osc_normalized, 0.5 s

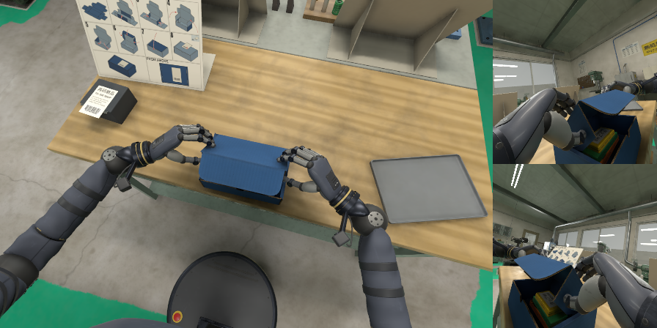R 483 -91 987, 15 83 -53, 58 36 73, 42, tips 15 19 124, 21 76 125, 4 75 125, -12 75 122, -28 77 109. L 475 120 987, 20 -83 -53, -61 32 -73, 41, tips 15 -19 124, 21 -76 125, 4 -75 125, -12 -76 122, -28 -77 110. Base. Camera 254 -60 1527, 37 11 -92, 28 -96 -1

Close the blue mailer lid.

[-0.020, -0.001, -0.035, 0.005, -0.093, -0.003, 0.18, 0.000, 0.000, 0.000, -0.004, -0.009, 0.001, 0.000, 0.000, 0.000, 0.000, 0.000, 0.000, 0.000, 0.000, 0.000, -0.026, 0.000, -0.035, 0.005, -0.101, 0.006, 0.46, 0.000, -0.027, 0.000, 0.000, 0.006, -0.003, 0.000, 0.000, 0.000, 0.000, 0.032, 0.000, 0.000, 0.026, -0.006, 0.000, 0.000, 0.000]
